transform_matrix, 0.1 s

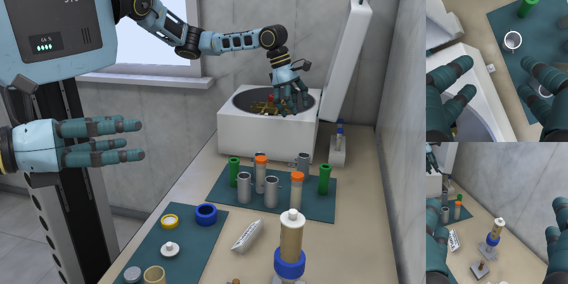R 518 -131 401, 40 91 -10, 89 -36 29, 112, tips 19 -66 131, 19 66 131, -19 66 131, -19 -66 131. L 438 512 217, 38 0 -92, -1 -100 0, 48, tips 19 32 131, 19 -32 131, -19 -32 131, -19 32 131. Base. Camera 903 -361 602, -61 65 -45, 75 66 -5
right matrix: -0.228 0.885 0.405 0.518 0.210 -0.361 0.908 -0.131 0.951 0.292 -0.104 0.401; gripper: 0.112; thumb: 0.019 -0.066 0.131; index: 0.019 0.066 0.131; middle: -0.019 0.066 0.131; ring: -0.019 -0.066 0.131
left matrix: 0.924 -0.008 0.382 0.438 -0.009 -1.000 0.000 0.512 0.382 -0.003 -0.924 0.217; gripper: 0.048; thumb: 0.019 0.032 0.131; index: 0.019 -0.032 0.131; middle: -0.019 -0.032 0.131; ring: -0.019 0.032 0.131
base: 0.000 0.000 0.000

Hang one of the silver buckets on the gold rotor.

right matrix: -0.226 0.886 0.404 0.518 0.209 -0.361 0.909 -0.131 0.951 0.290 -0.104 0.401
left matrix: 0.875 0.149 0.461 0.471 0.133 -0.989 0.067 0.481 0.466 0.003 -0.885 0.184
